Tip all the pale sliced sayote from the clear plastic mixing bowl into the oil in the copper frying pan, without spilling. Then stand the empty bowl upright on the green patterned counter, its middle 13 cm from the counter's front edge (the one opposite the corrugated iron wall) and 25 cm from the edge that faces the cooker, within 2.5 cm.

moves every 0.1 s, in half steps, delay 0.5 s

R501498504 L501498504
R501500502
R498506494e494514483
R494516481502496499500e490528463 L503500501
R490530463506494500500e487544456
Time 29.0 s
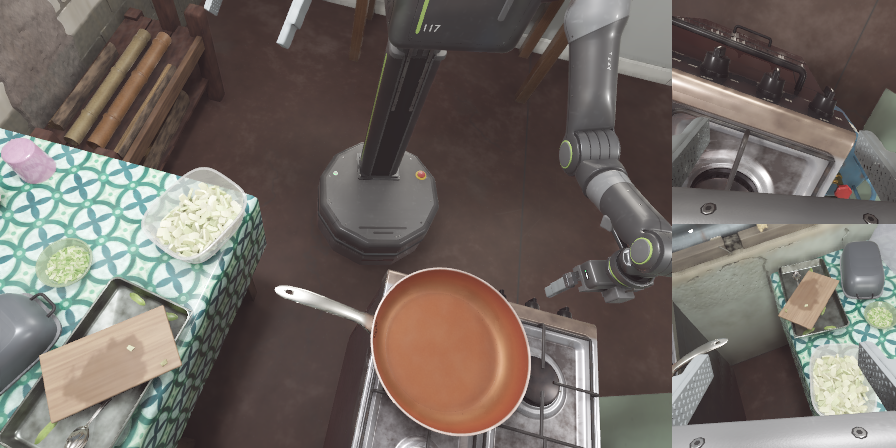C564 R474602365462563432415504552110e434584437 L636695302500600500600500502110e643667370

R484544451508494497500e486558446
R479562444509496497500e487580443
R473580446511498496500e490598444
R468598449512500498500
R465614459514504497500
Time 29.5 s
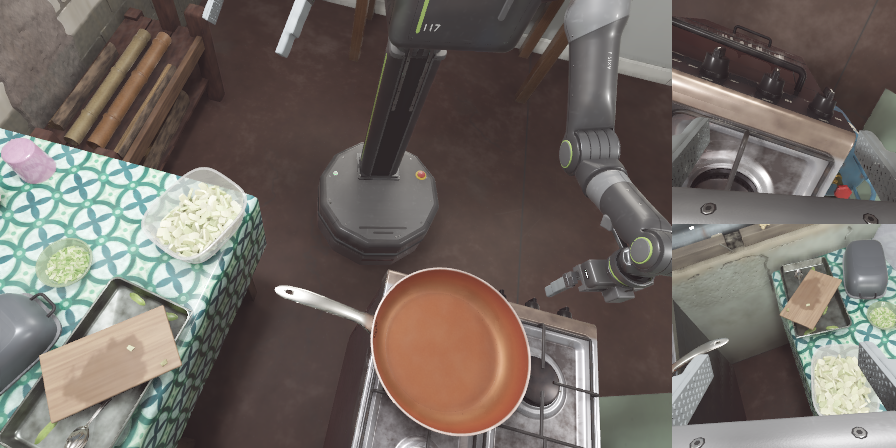C564 R473604361463564433414504551110e433586434 L636695303500600500600500502110e643667370

R463628472516506497500
R464632487518508498500
R466628501519508500500
R472614511516508499500
R479594518515508499500
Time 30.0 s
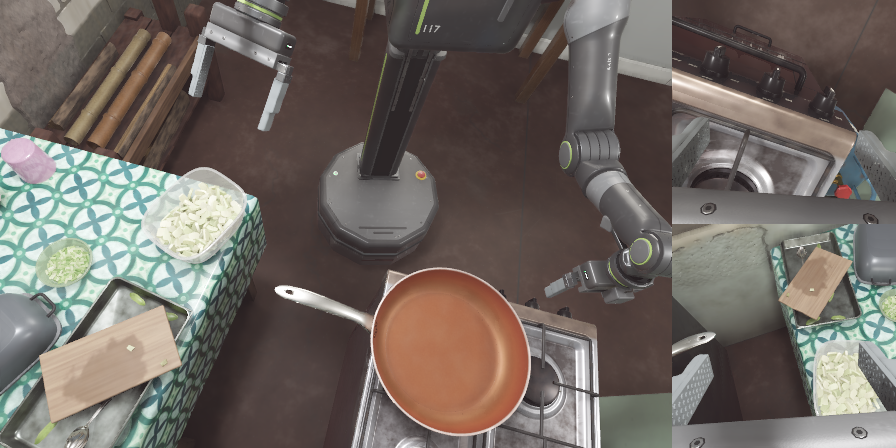C564 R466626345467572439413501549110e430608421 L636695302500600500600500502110e643667370

R487568519511506501500
R494538515507504502500
R498512507
hold
hold
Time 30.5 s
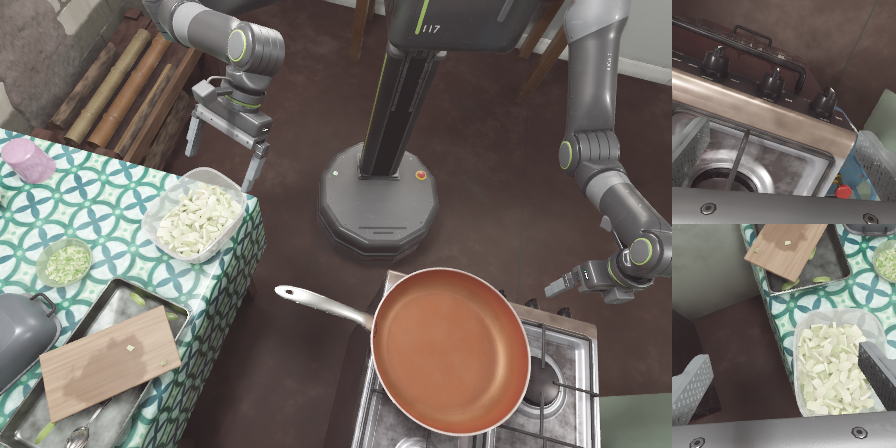C564 R457661343465582455417494555110e433638421 L636695302500600500600500502110e643667370

hold
hold
R501496504
R502494506
R502494506
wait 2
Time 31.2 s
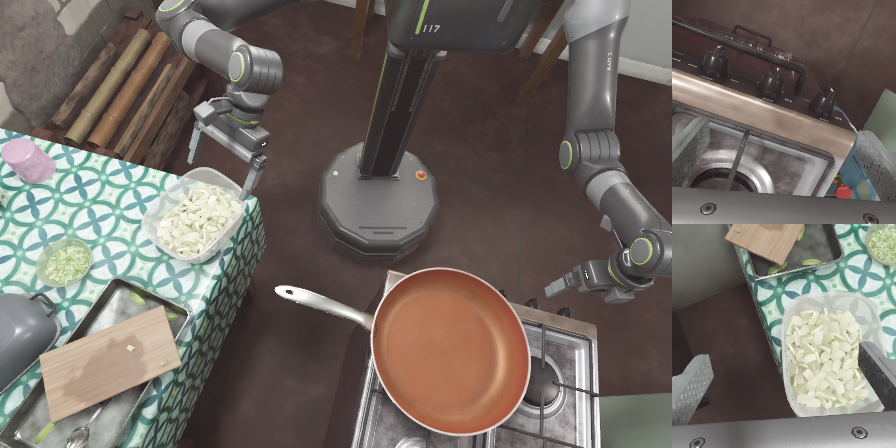C564 R455668345463584460418491556110e435647423 L636695302500600500600500502110e643667370

R499516503502500499460 L509488501494498500500
R496538501504500499460 L519476500485496499500
R494560500504502499460 L529464499476496497500
R493576498504502499500 L537452496470494497500
R491588499504502499500 L540446495466492499500
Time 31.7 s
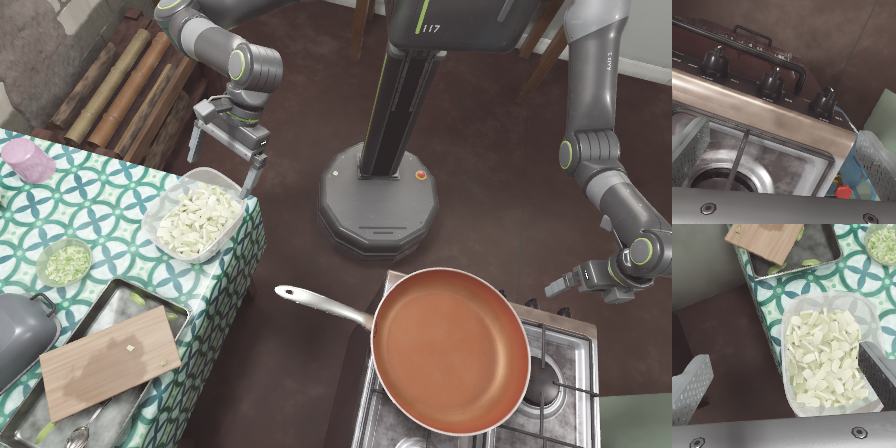C564 R456668345463584460418491556110e435646423 L636695302500600500600500502110e643667370

R491594499506502500460 L540442493463492497500
R493588498506500500460 L536444494465494497500
R494578500504500499468 L532448496470494497500
R494560502 L527458497477494499500
R498540501 L519470500483496499500
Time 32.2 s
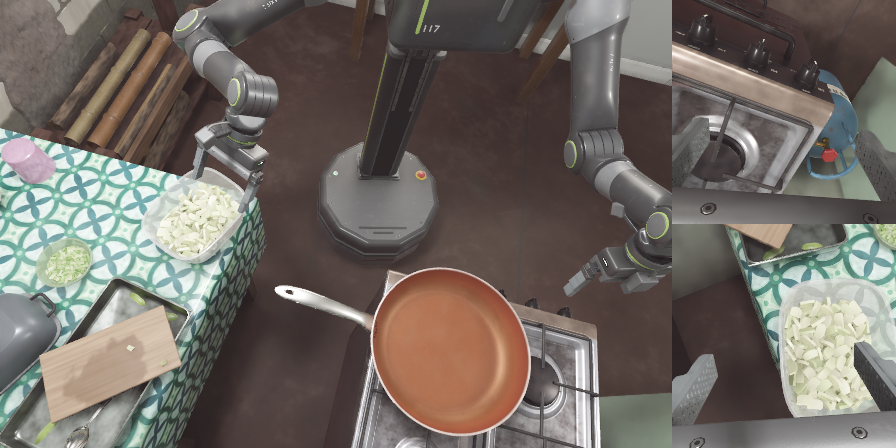C564 R454683344464586463418490557096e440658425 L643686301502598480600499507110e649670374

R500518500500500500500 L509484501
R501504502
hold
hold
hold
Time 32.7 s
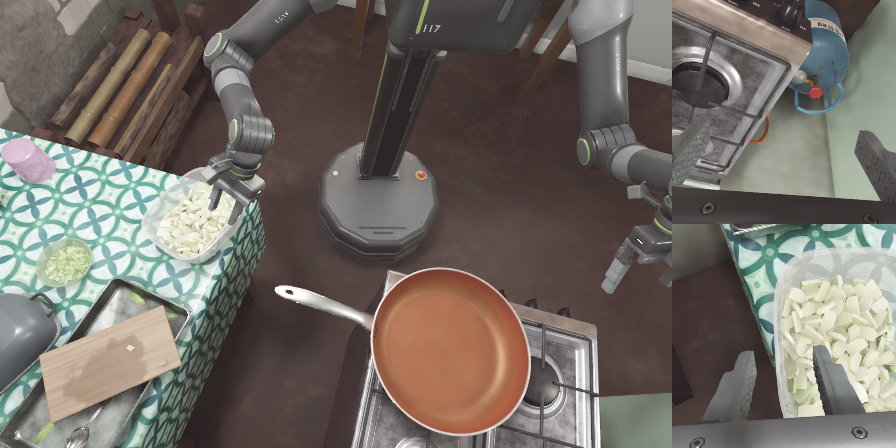C564 R451705344465587467419489557043e451674430 L651673299506589454599500513110e659672379

hold
L503498503
L506498504
hold
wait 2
R501502502 L501504502
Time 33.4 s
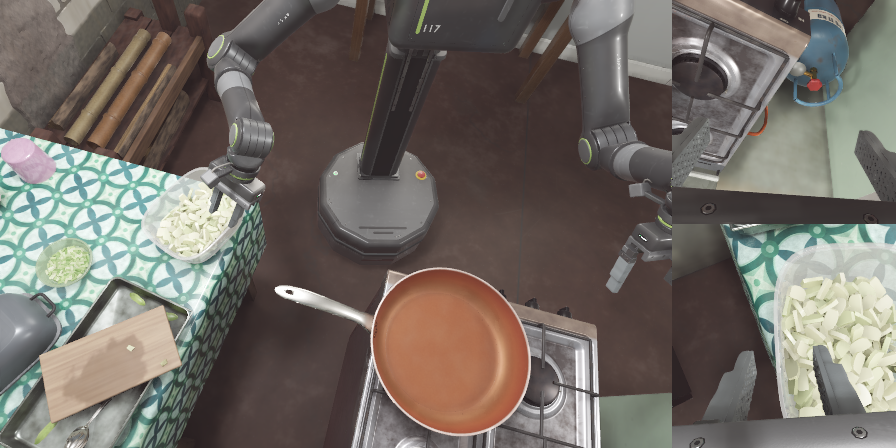C564 R451706343465588467419489557043e452676430 L651672299506588452599500514110e660672379

R501514502e506520494 L501516502e497514499
R503530501e506536494 L501530502e497532499
R503542501e506548494 L503544501e498542501
R501550502e509552497 L503552501e497548503
R501548502e508550497 L501548504e497546503
R501538504e504544494 L501538504e497540499
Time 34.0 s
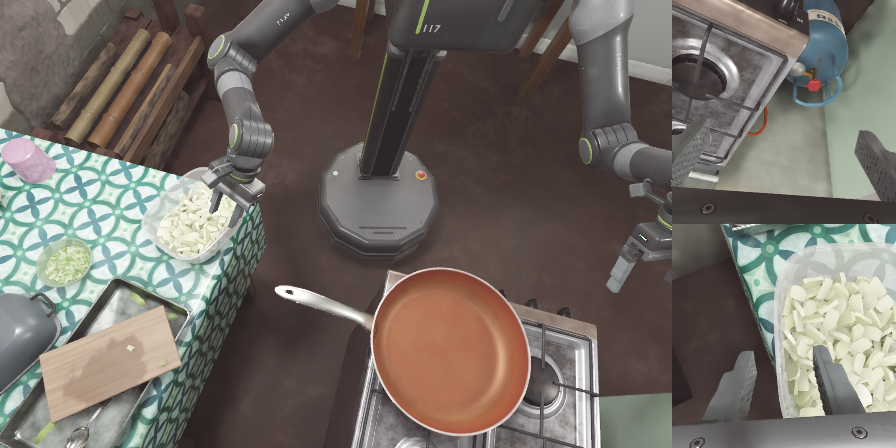C564 R451707343465587467419489557043e453676431 L652672300506588452599500513110e660672380

R501536504e504542494 L503536503e499538498
R501536502e504542494 L503538501e499538498
R503534501e504542492 L501536502e497538497
R503526501e497536491 L501526502e499534492
R501512502e497522491 L501512502e500518494
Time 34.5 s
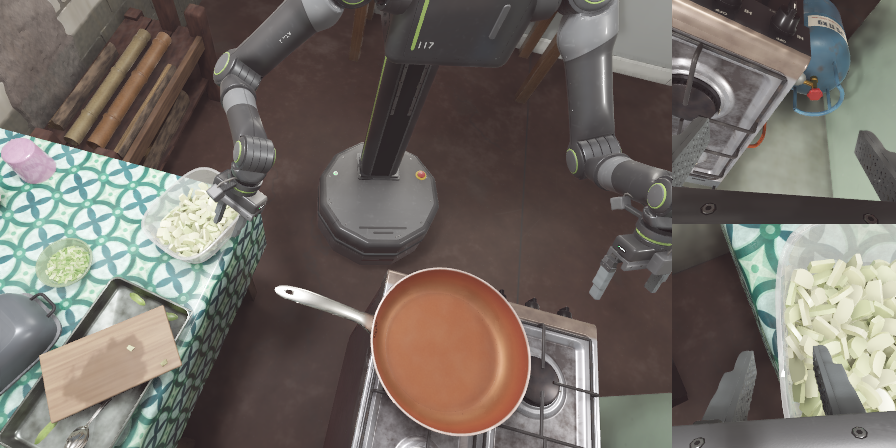C564 R451719343464588467419488557043e454687431 L652684300506588452599500513110e660683380

hold
hold
L503500503
hold
R501498502500500500460
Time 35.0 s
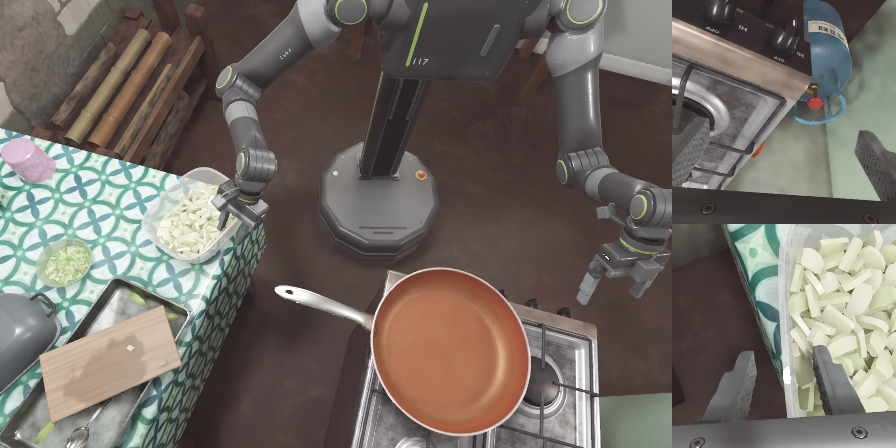C564 R452729343465588467419489557043e453698431 L652694300506588452599500513110e660694380

R499498503501500502460
R496498501501500502460
hold
hold
R501498502500500500469
hold
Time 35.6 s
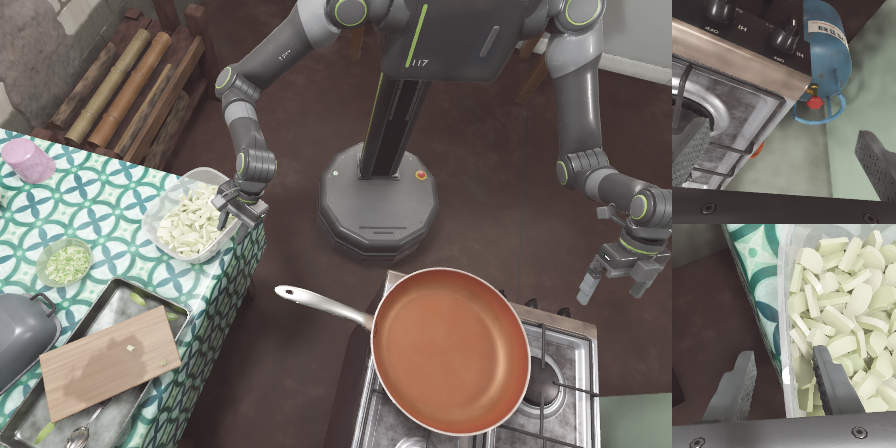C564 R451729343465588467419489557043e453698430 L652694299506588452599500513110e660694379

hold
hold
hold
hold
hold
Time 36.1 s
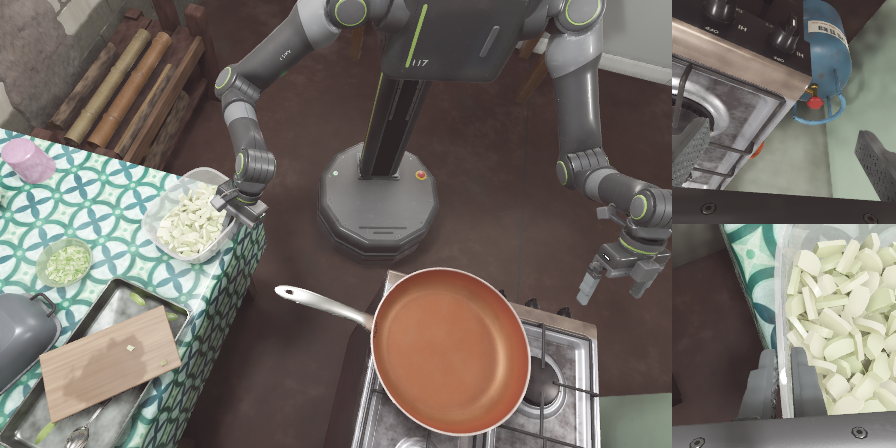C564 R451729343464587467419488557004e452698430 L652694300506588452599500513110e660694379

hold
hold
R501500502
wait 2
R503482497501496502500
R506458492501492502500
R508426478501486504500
R513400470502480506500
R517394456500474506500
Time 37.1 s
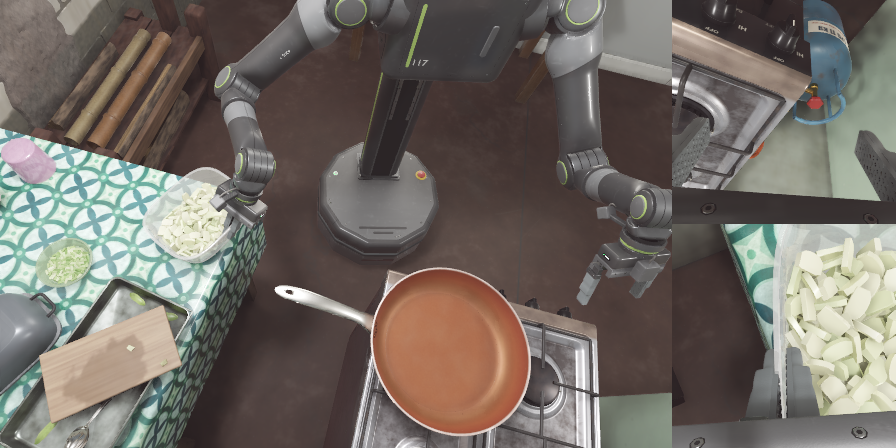C564 R451729343465588467419489557004e452698430 L652694300506588452599500513110e660694380

R518398447498472507500
R518406439500472506500
R520410432500472506500
R526416426499472504500
R529422423497472505500
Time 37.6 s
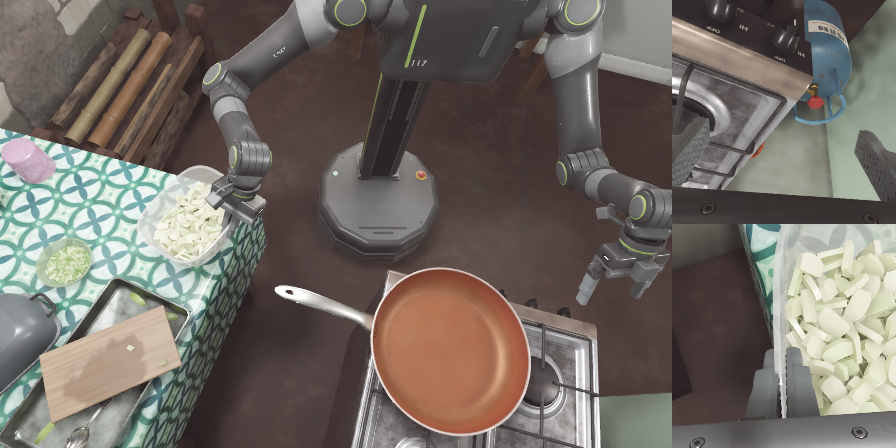C564 R453716339470589465413490549004e447690424 L652694299507588452599500513110e660694379

R533428422497470505500
R535430421497470505500
R540434419497472505500
R547438419497472505500
R554442423497470505500
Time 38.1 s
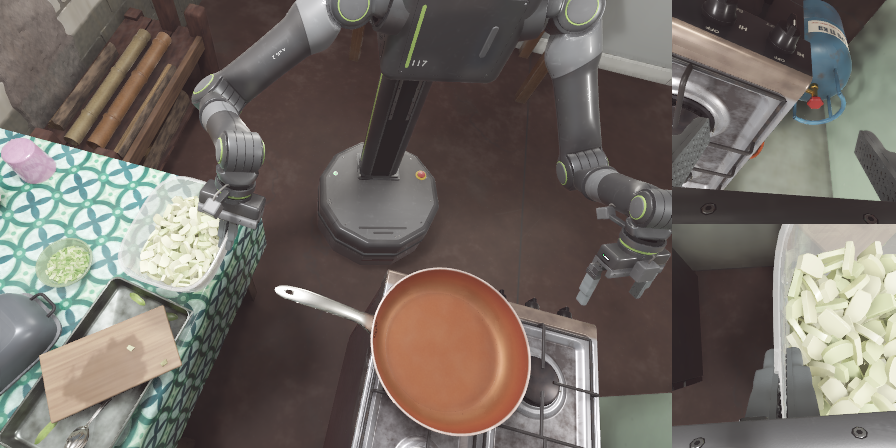C564 R458693320480588457403490524004e448681403 L652694299507588452599500513110e660694380

R564444426497472505500
R572448432496474506500
R581450439496474506500
R590454447497476505500
R596456453497480503500
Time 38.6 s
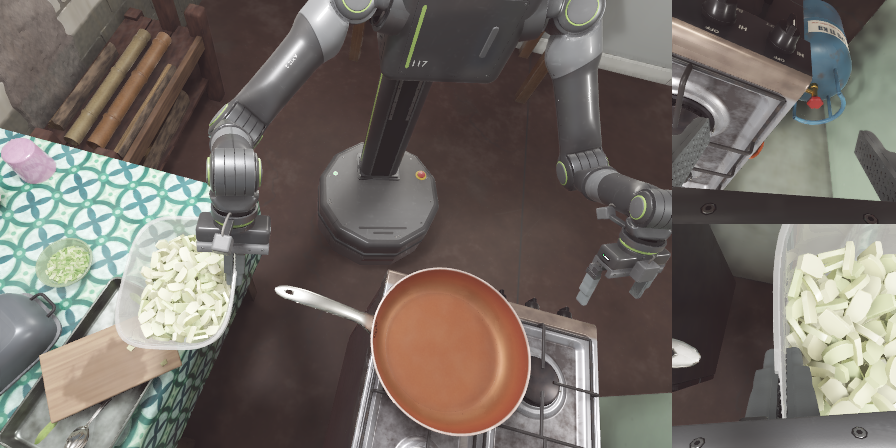C564 R468676297494588453401490495004e462674379 L652694299507588452599500514110e660694380

R601462462498482501500
R604464471498484501500
R606468482500488500500
R606470490501492497500
R609472497503496495500
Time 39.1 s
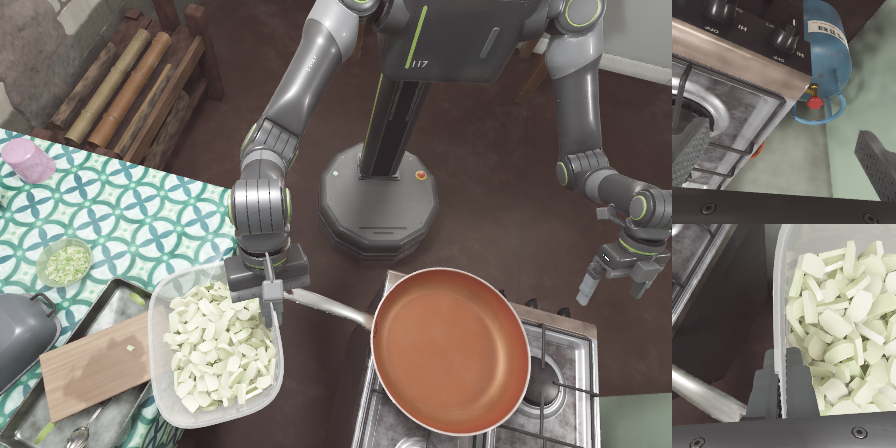C564 R485666279505588453405490471004e481662360 L652694299507588452599500514110e660694380

R607474504504500494500
R603478512505502496500
R592480516503504497500
R570484514503504495500
R546488512503504495500
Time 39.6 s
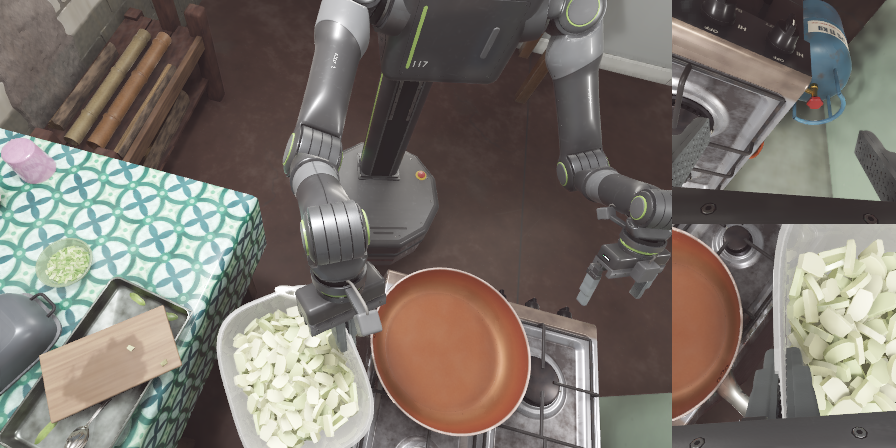C564 R516658269515589458410495457004e501653351 L652694299507588452599500514110e660694380

R522492508
R504492505
hold
hold
hold
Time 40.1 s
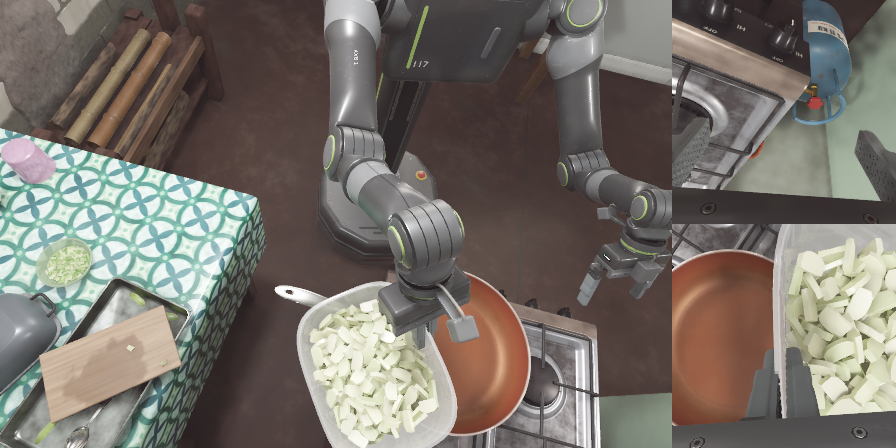C564 R541654271520591463409504459004e517647349 L652695299506588452599500514110e660694380

hold
R497492505
R496492508497502505500
hold
R497492505497500503500
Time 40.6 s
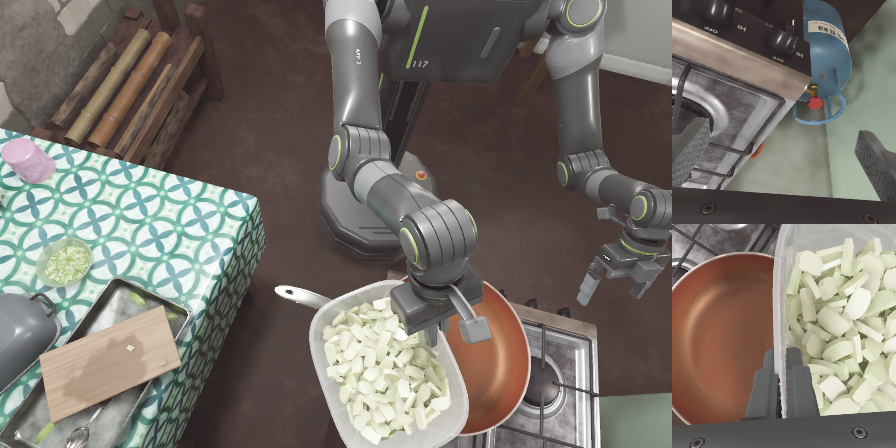C564 R546653271522591464409507460004e519647349 L652695299506588452599500513110e660694380

hold
hold
R520492510500502500500
R545488515503506497500
R573486522507512489500
R587486526512518485500
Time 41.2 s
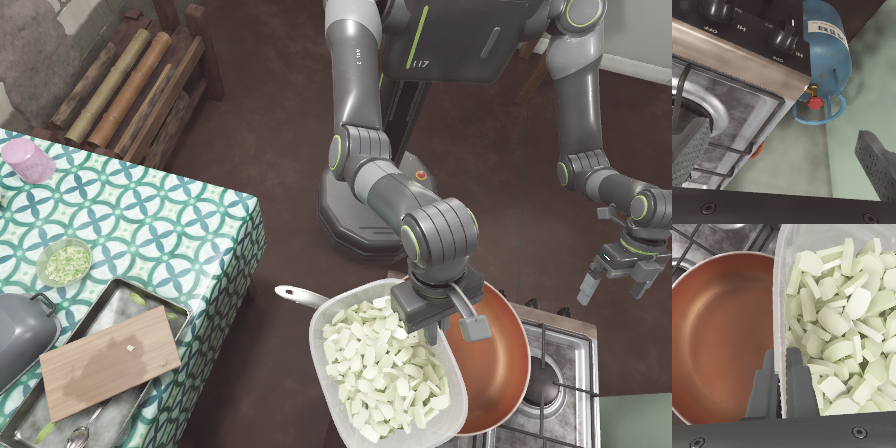C564 R545653271522591464408506460004e519647349 L652695299506588452599500513110e660694380

R591488527513520481500
R584488525511524482500
R573490524510526480500
R561490520510526480500
R551492515510526480500
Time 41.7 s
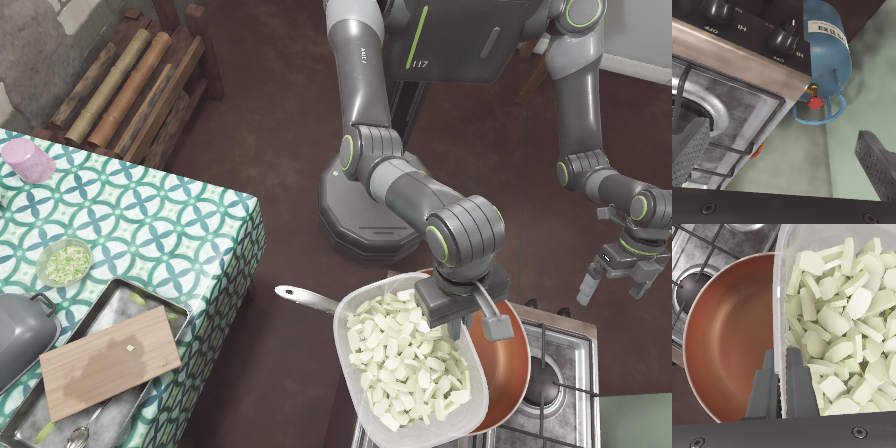C564 R557652274526591468407516468004e524645349 L652695299506588452599500514110e660694380

R544490511510526480500
R534490508508526480500
R527490504509526482500
R518490498511526482500
R513488494510528480500
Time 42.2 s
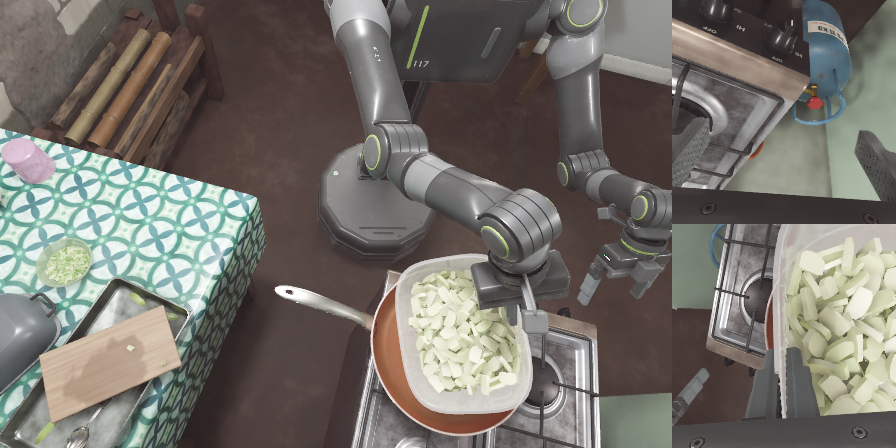C564 R579651279539588471408539494004e534645350 L652695299506588452599500513110e660694380

R503486491510528480500
R496486489512526479500
R487486487514524478500
R480488485514524478500
R473488484513524477500
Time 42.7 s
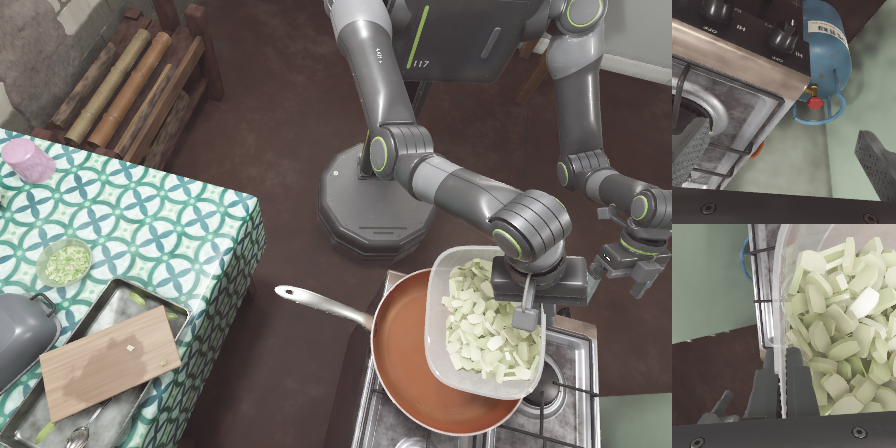C564 R588650278549582469420556522004e537646351 L652695299506588452599500513110e660694380

R467488484513522477500
R461488485513518475500
R460490486513514475500
R456492489513512475500
R455492492510510473500
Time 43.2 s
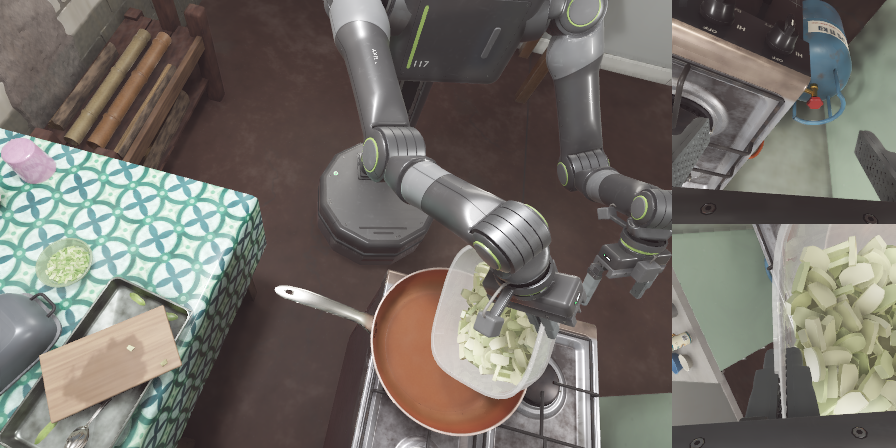C564 R587648273557574465443567547004e534647351 L652695299506588452599500513110e660694380

R456492494510508473500
R459492497508506474500
R462492500509504476500
R466494501507504477500
R472492503504506475500
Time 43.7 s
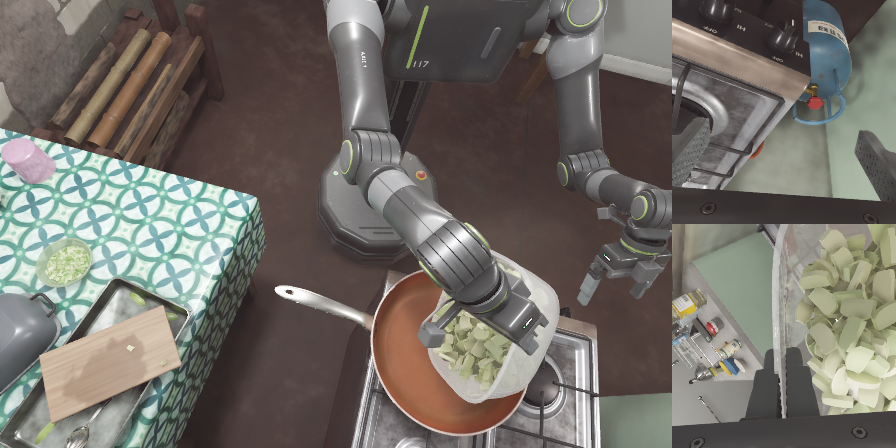C564 R576647268569563463468572562004e524650350 L652695299506588452599500513110e660694380

R478492505503506476500
R487490506500506475500
R496490506500506475500
R506494504498506475500
R511492503496506476500
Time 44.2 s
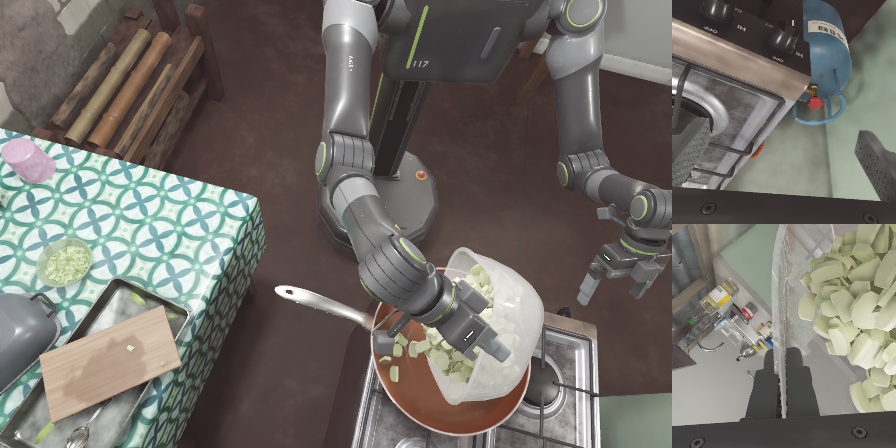C564 R566647265580547462489573568004e513654350 L652695299506588452599500513110e660694380

R515494501499506477500
R515494501499506477500
R515496501496506476500
R517496501496504476500
R517498501496504476500
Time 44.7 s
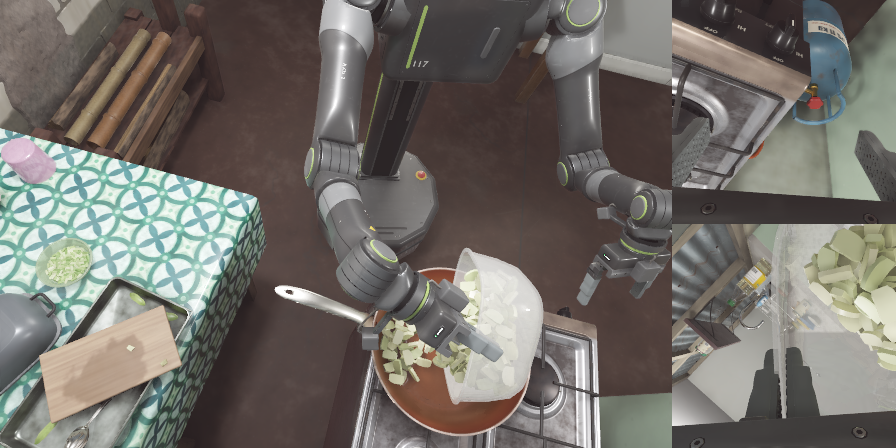C564 R565646265586528456509574566004e508664353 L652695299506588452599500513110e660694380

R516498499494506477500
R516500499495506478500
R517500501495504478500
R515502501496504480500
R513500500497504484500
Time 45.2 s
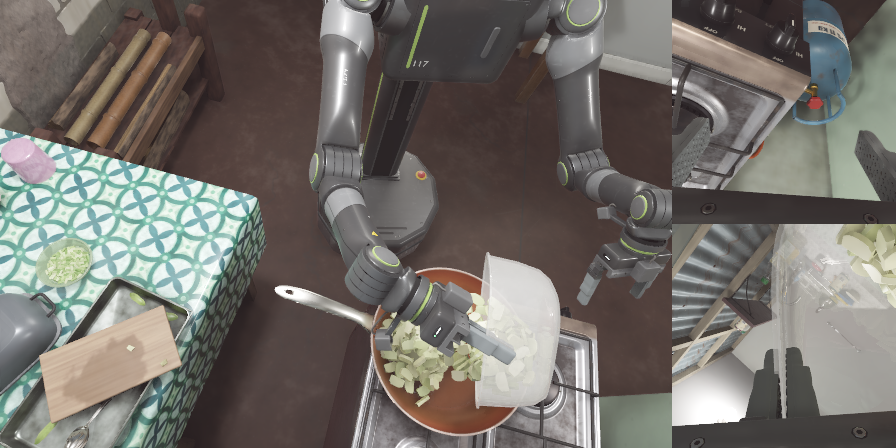C564 R570645264587508451529572563004e511672356 L652694299506588452599500513110e660694380

R506500500
R499500503499500498500
R497498505
hold
hold
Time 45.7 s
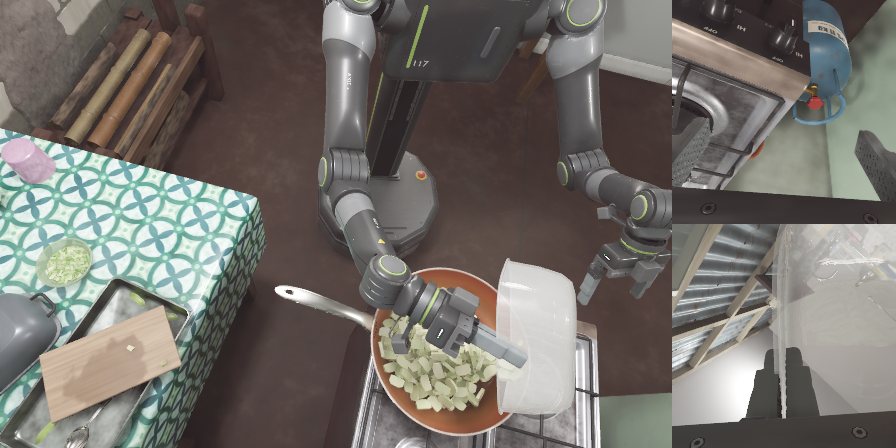C564 R575646263584488447546568557003e515678360 L652695299506588452599500513110e660694380

hold
hold
R482496515502500506500
R462494525502498512500
R440488541504496520500
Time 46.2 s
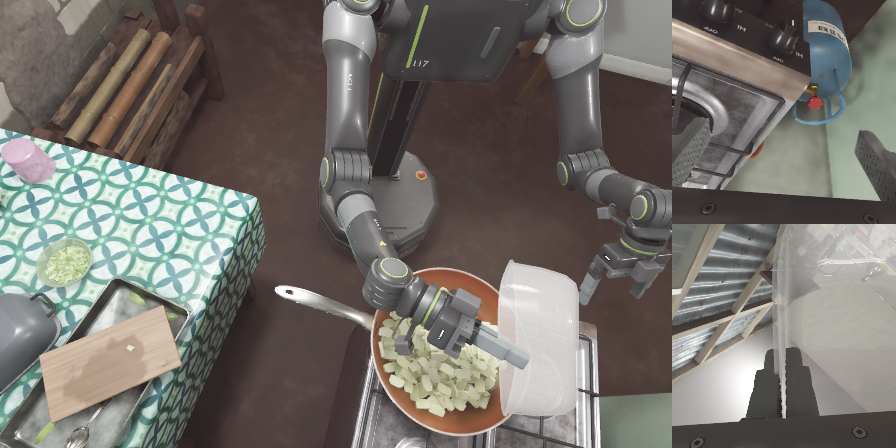C564 R575646263584486447547568557003e516679360 L652694299506588452599500513110e660694380

R425484553506494525500
R417484560508494529500
R415484562508494531500
R414484565508494531500
R414484565506494532500
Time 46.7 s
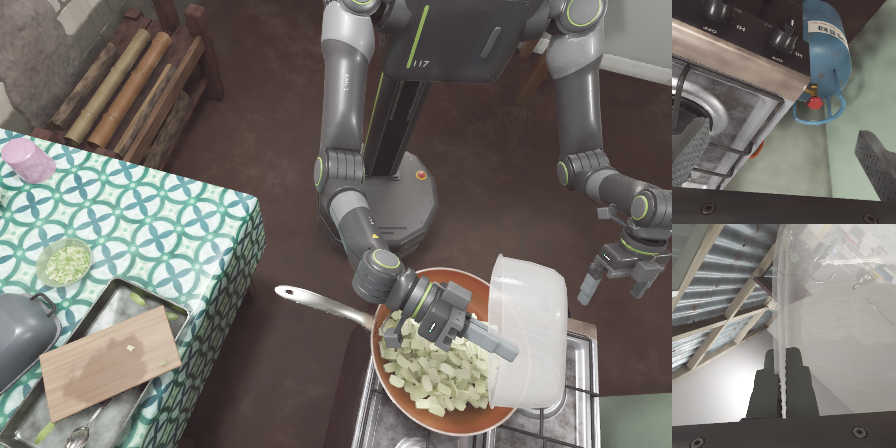C564 R570646266585493448542570558003e513680361 L652695299506588452599500513110e660694380

R412486565506496532500
R410490566506496532500
R410494564504496532500
R410496564504496532500
R407498563501500534500
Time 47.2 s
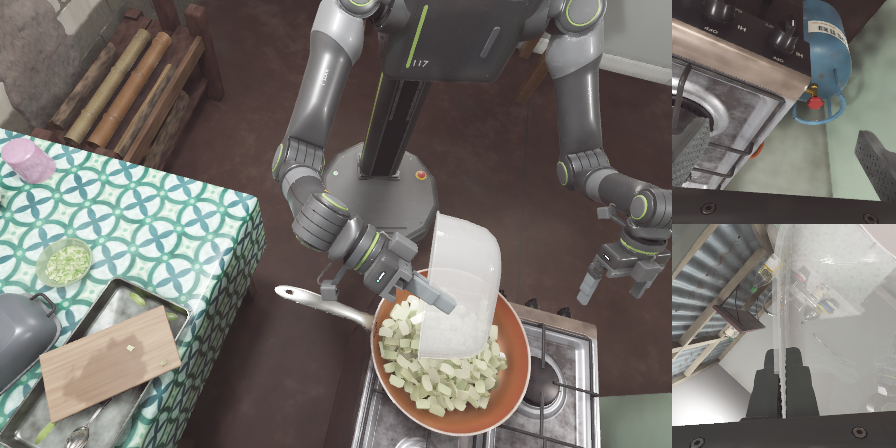C564 R547642282585522452518574565003e492678363 L652694299506588452599500513110e660694380

R406502561497504535500
R403508558495504535500
R404512553495504535500
R404518547495506535500
R405524542493506536500
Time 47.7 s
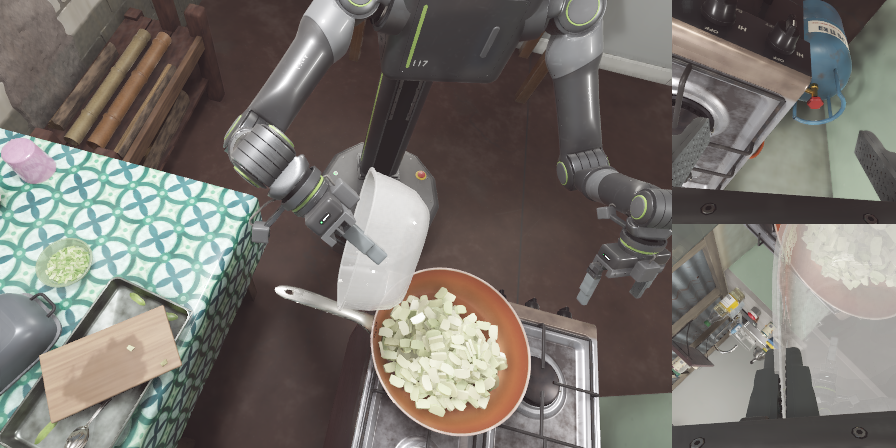C564 R522640299575549456493572569003e470669370 L652694299506588452599500513110e660694380

R405528538493504536500
R405534536495504535500
R403540532497504535500
R402546529499504536500
R401552527503502535500
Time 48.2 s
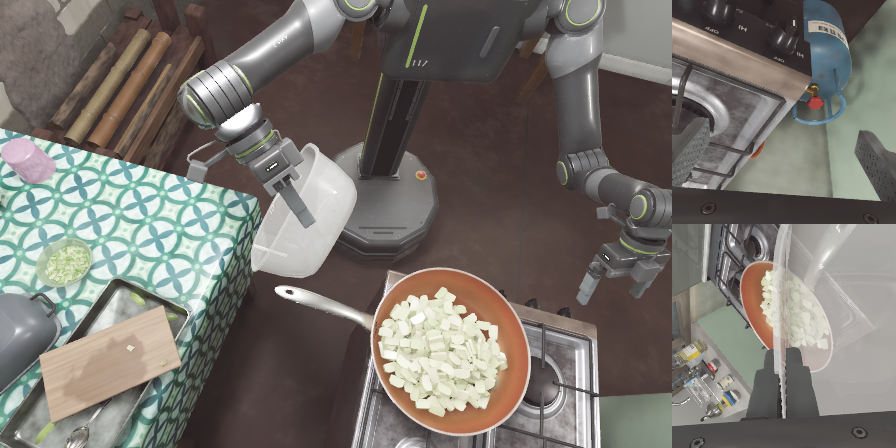C564 R496644313552569449472570566003e448659386 L652694300506588452599500513110e660694380

R405554525505500534500
R407556525507500534500
R408558527509500533500
R411560530512500530500
R414562533514498529500
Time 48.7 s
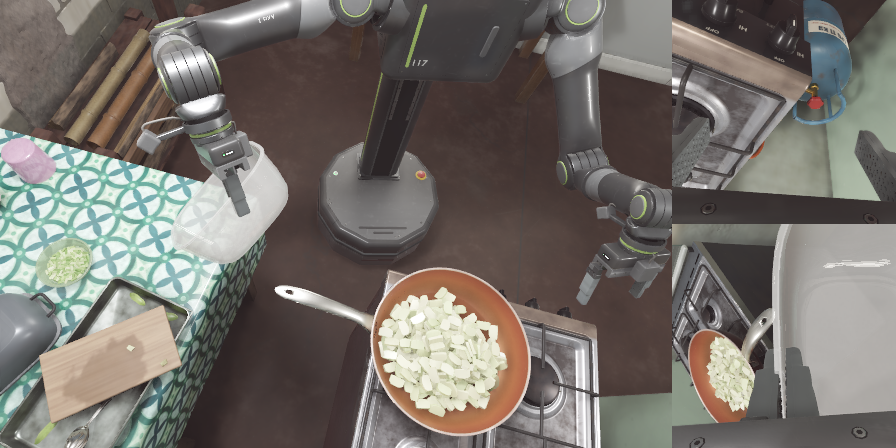C564 R468656322525580446452559565003e434650409 L652694300506588452599500513110e660694380

R417564536515498531500
R420566539516500530500
R425570542516502528500
R432574542513500527500
R438578542513500525500
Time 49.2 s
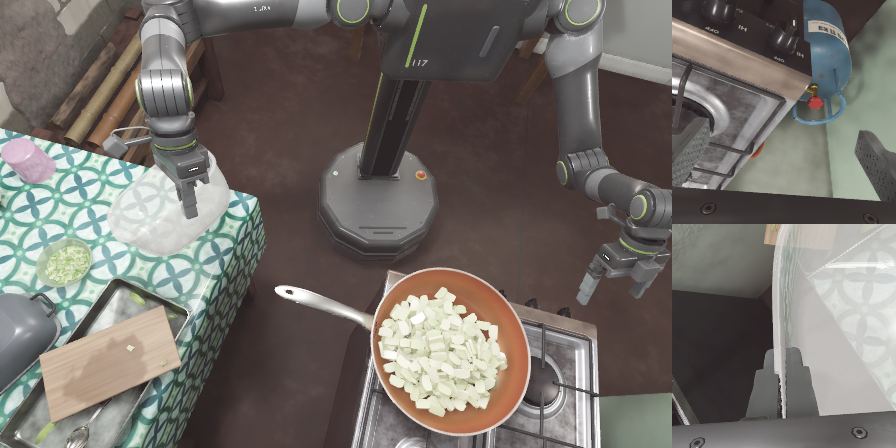C564 R443673328500589454437536569003e430644423 L652694299506588452599500513110e660694380

R444582542512500523500
R453586537510500522500
R460588532508502518500
R471586527507502515500
R482580521506500511500
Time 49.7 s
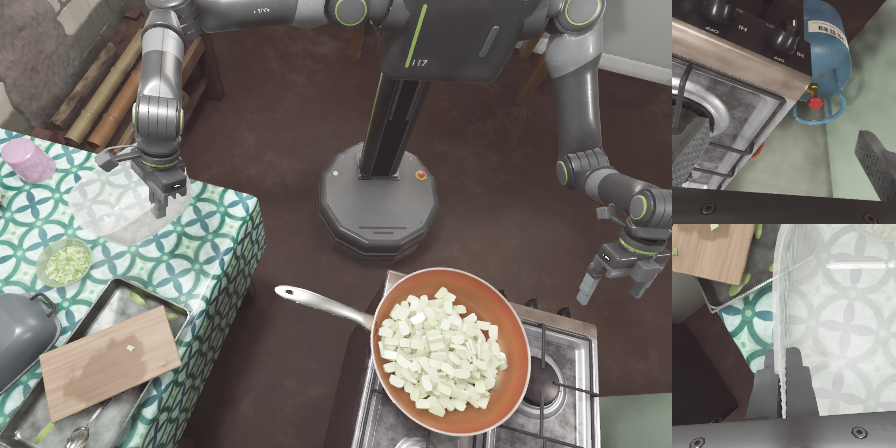C564 R421693338476591466430508571003e429647430 L652694299506588452599500513110e660694380

R492562513
R496546508
R499532504501502502500
R501524504
R503512503
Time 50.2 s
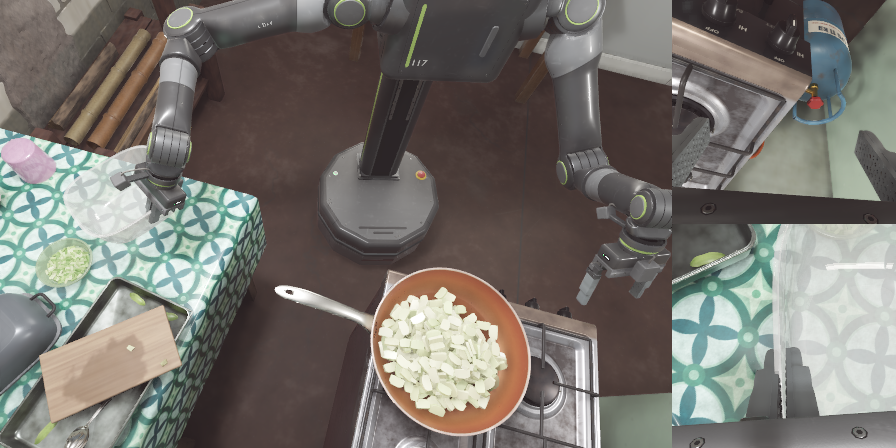C564 R410718346461588474430490571003e432664434 L652694299506588452599500513110e660694380

hold
hold
hold
R501502502500500500522
L501498502
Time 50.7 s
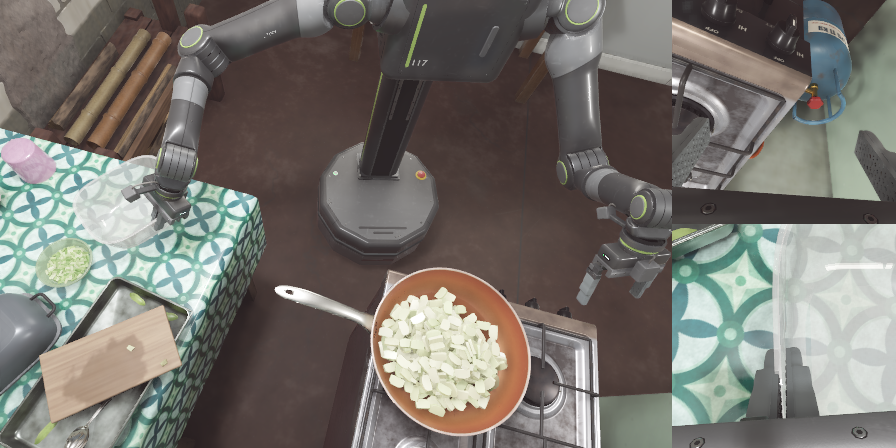C564 R408729348458587475431488572003e436675435 L652694300506588452599500514110e660694380

hold
hold
hold
hold
R503490503498500501540
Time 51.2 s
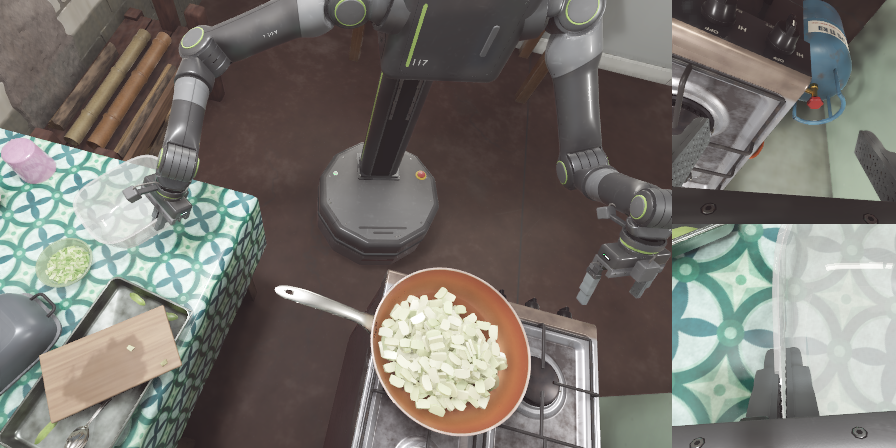C564 R409729348458587476431487571003e437676434 L652694300506588452599500513110e660694380

R506474504498500501540
R508454506500500500540
R511428509500500500527
R514410510
R516406511
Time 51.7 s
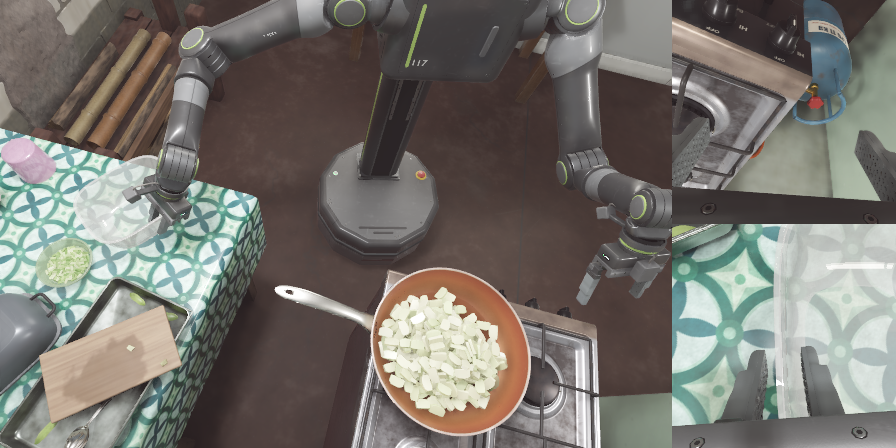C564 R409729348458588475431487571032e437676434 L652694300506588452599500513110e660694379

R519412513
R516430511
R511454509
R506476504
hold
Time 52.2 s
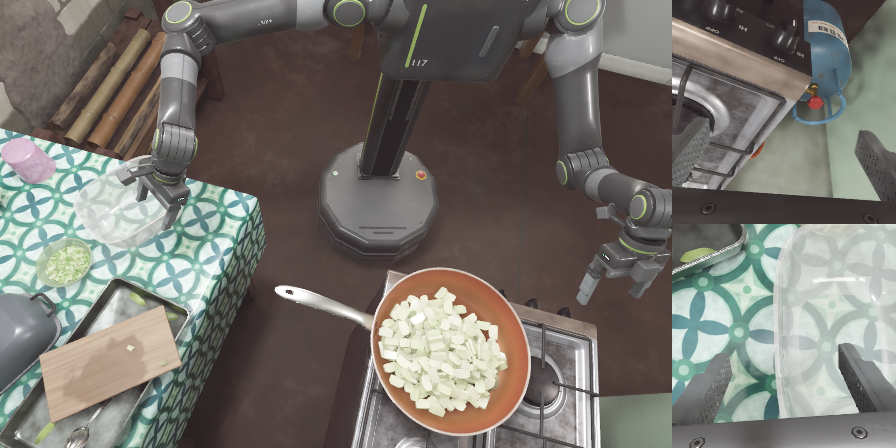C564 R411713349458587475431488571080e431662436 L652694300507588452599500513110e660694380

hold
hold
hold
hold
hold
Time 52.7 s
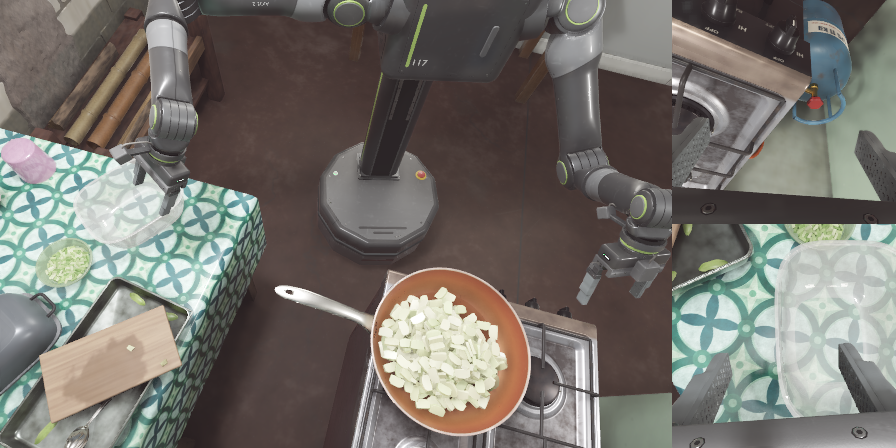C564 R414699351458587475431488571080e428642437 L652694300506588452599500514110e660694380

hold
hold
hold
hold
hold
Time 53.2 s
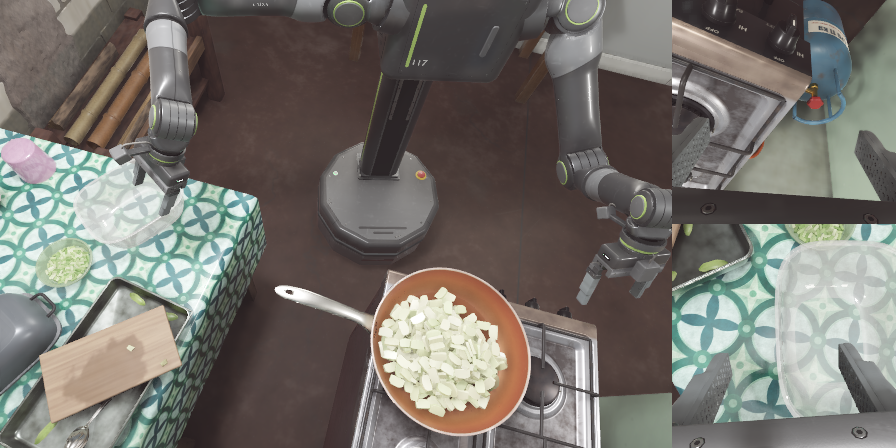C564 R414699350458587475431488571080e428642437 L652694300506588452599500513110e660694380

hold
hold
hold
hold
hold
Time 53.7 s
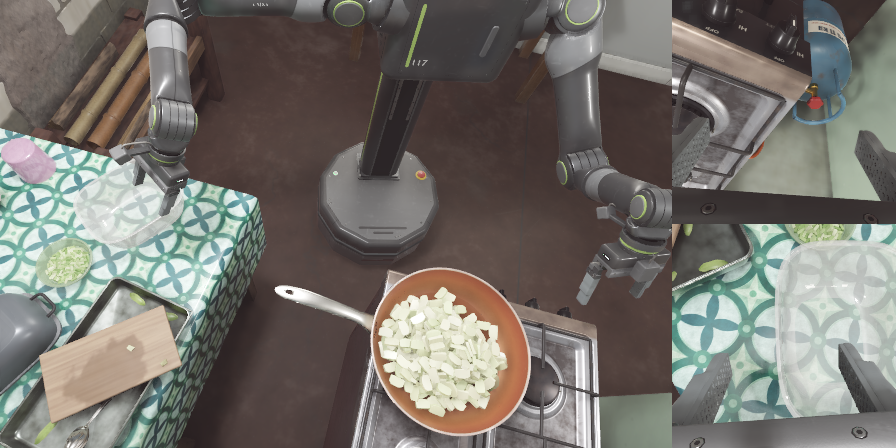C564 R414700350458587475431488571080e428642437 L652694300506588452599500513110e660694380

hold
hold
hold
hold
hold
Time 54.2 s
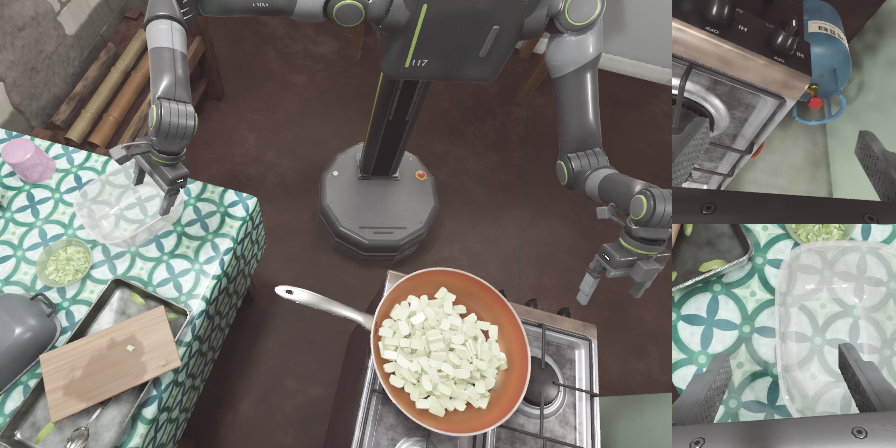C564 R414700350458587475431488571080e428642437 L652694300506588452599500514110e660694380

hold
hold
hold
hold
hold
